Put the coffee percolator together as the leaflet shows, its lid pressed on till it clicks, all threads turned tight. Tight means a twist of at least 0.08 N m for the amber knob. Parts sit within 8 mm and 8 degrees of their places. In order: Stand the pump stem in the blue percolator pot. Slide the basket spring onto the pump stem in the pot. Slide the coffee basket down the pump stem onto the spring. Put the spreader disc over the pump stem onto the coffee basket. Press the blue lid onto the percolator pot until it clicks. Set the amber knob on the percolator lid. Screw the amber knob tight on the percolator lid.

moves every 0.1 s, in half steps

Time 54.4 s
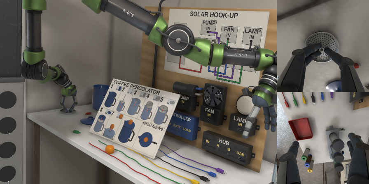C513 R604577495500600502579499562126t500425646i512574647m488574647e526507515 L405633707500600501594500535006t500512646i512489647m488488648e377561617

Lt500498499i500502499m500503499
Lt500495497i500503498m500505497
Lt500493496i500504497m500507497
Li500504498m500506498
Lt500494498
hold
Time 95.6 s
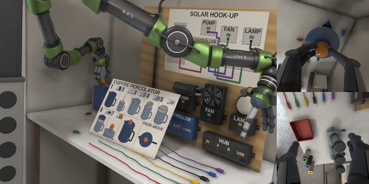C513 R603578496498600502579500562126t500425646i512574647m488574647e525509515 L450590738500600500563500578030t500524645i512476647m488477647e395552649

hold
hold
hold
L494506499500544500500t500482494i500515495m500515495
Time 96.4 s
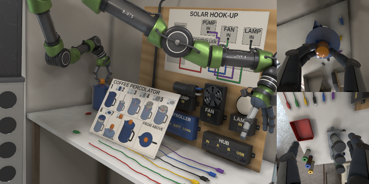C513 R603578496498600502579500562126t500425646i512574647m488574647e525509515 L450590738498600500597501526029t500524645i512478646m488478646e394550655

L496506501499646496500
L496504501498646497500
L496504501498640497500t500485495i500512496m500512496
L496502501499602498500t500495499i500504499m500504499
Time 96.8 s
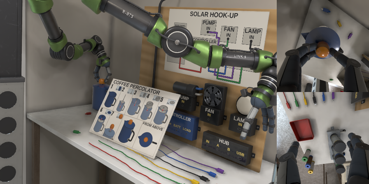C513 R603578495498600502579500562126t500425646i512574647m488574647e525509515 L450590738499600500587501451029t500524645i512478646m488478646e397542666

L496502501499560498500t500501500i500499500m500499500
L496500501t500502500i500498500m500498500
R512434496 L496498501499502498500t500503500i500497500m500497500
L496500501500464500500t500503500i500496500m500496500
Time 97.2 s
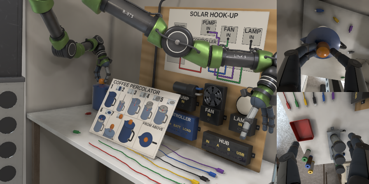C513 R603578496498600502579500562126t500425646i512574647m488574647e525509515 L449590738500600500579500438036t500528645i512475646m488475646e398539669

L496500501500424500500t500507500i500493500m500492500
L496502498500392500500i500494500
L496502498500378500500t500504500i500495500
L498502497500372497500
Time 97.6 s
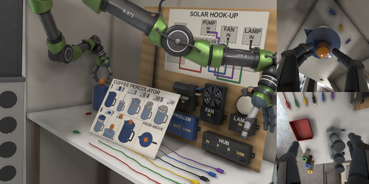C513 R603578496499600502579500562126t500425646i512574647m488574647e526508514 L449590738499600500599501489048t500534645i512469646m488468646e396545662

L497504500500372497500t500496500i500504500m500504500
L497504500500370497500
L498504501502378499500t500495500
L500504503502410499500t500496500i500504500m500504500
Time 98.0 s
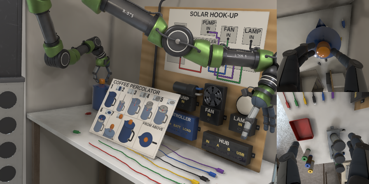C513 R603578495499600502579499562126t500425646i512574647m488574647e526508514 L449591738499600499584501555040t500529645i512473646m488472646e394551653

Lt500496500i500504500m500504500
L497504502502478499500t500496500i500504500m500504500
Lt500496500i500504500m500504500
Lt500501500i500499500m500504500
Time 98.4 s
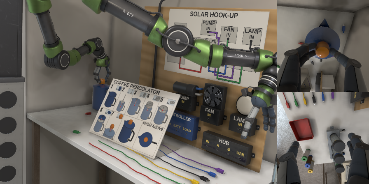C513 R603578496499600502579500562126t500425646i512574647m488574647e526508515 L450591738500600500574500567034t500526645i512476646m488475646e394552651

Lt500493498i500504499m500505499
Lt500485495i500511497m500510497
Lt500481493i500513496m500512496
Li500513496m500513496
L496502501t500482494i500514496m500514496
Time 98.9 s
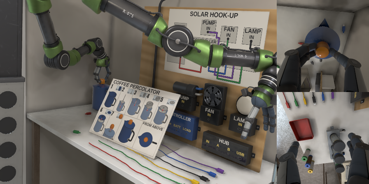C513 R603578496499600502579500562126t500425646i512574647m488574647e526508514 L450591738500600500574500567030t500524644i512477646m488477646e394552650

L496504501500508500500
L494504499500540500500t500482494i500515496
L494504499500578500500m500515496
L494506499497608500500t500481493
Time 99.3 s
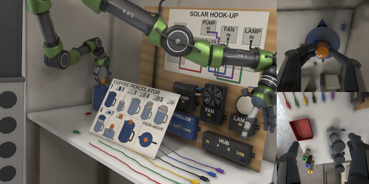C513 R603578495499600502579500562126t500425646i512574647m488574647e526508514 L450591738499600500584501554030t500524644i512477646m488477646e394551652

L494506502499622498500t500480493i500516495m500515495
L495506504499628498500
L497506502499628498500
L497504502499630498500
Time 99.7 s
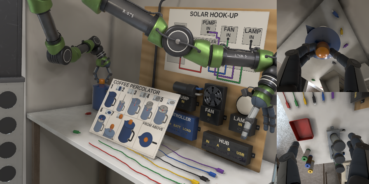C513 R603578495499600502579500562126t500425646i512574647m488574647e526508514 L450591738499600501599501489030t500524644i512477646m488477646e395546661

L496504501496624498500t500485495i500512497m500511497
L496502501496592498500t500495499i500504499m500504499
Lt500501500i500499500m500499500
L496500501t500502500i500498500m500498500
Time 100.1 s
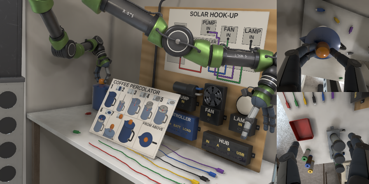C513 R603578496499600502579500562126t500425646i512574647m488574647e526508515 L450591738500600500579500439032t500526645i512476646m488476646e398539669

L496500501500500500500t500503500i500497500m500497500
L496500501500462500500t500503500i500496500m500496500
L496500501501422502500t500506500i500493500m500493500
L496500498500392500500
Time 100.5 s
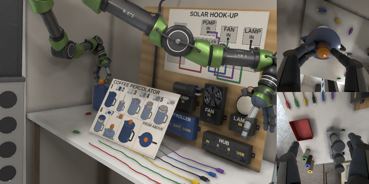C513 R603578496499600502579500562126t500425646i512574647m488574647e526508514 L449591739499600500587501450041t500530645i512472646m488472646e397541667

L496500498502378499500
L496500498502372499500t500501501
L497502500502372499500t500497501i500504501m500504501
R509438499 L497502500502370499500t500496501
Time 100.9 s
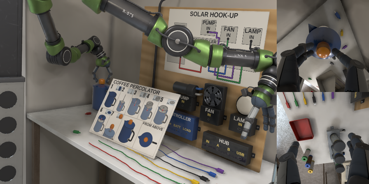C513 R603578495499600502579499562126t500425646i512574647m488574647e526508514 L449591738499600500599501515047t500533645i512469646m488469646e394548657

L498502501500378497500t500495500
L500502503502410496500t500495500i500505500m500505500
Lt500495500i500506500m500506500
L497504502502478499500t500495500i500506500m500506500
